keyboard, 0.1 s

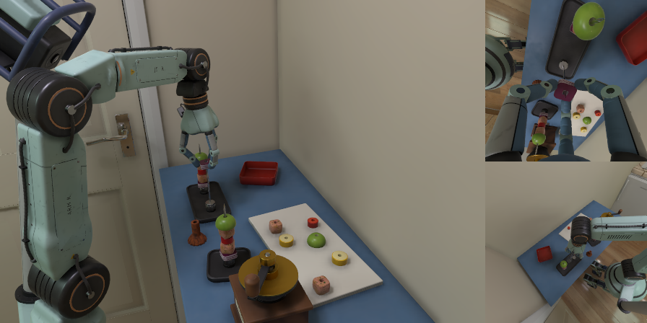R -119 448 930, 6 100 0, 99 -6 10, 31, tips 0 -23 146, 21 12 146, -21 12 146. Base. Camera 605, -2 44 90, 100 5 0

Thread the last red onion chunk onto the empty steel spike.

> a1 f15 i1 l5 x15
